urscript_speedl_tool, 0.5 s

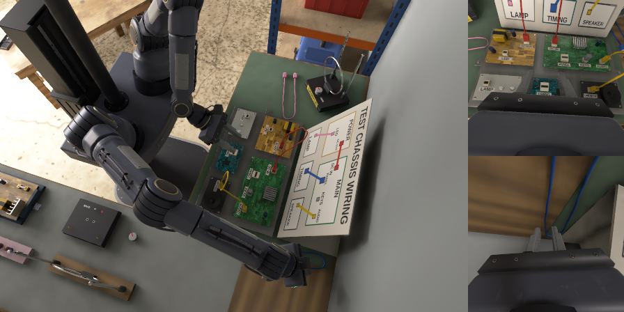R 188 998 118, 51 86 4, -7 0 100, 22. L -23 932 512, 70 67 -24, -32 0 -95, 49. Base. Camera 1029, -2 90 44, 100 3 0

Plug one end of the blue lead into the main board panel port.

speedl(in_tool([0.006, -0.001, 0.022, 0.02, 0.00, 0.05]), a=5) # right
rq_move(204) # right
speedl(in_tool([0.000, 0.000, 0.000, 0.00, 0.00, 0.00]), a=5) # left
rq_move(142) # left
set_base([0.000, 0.000, 0.000])
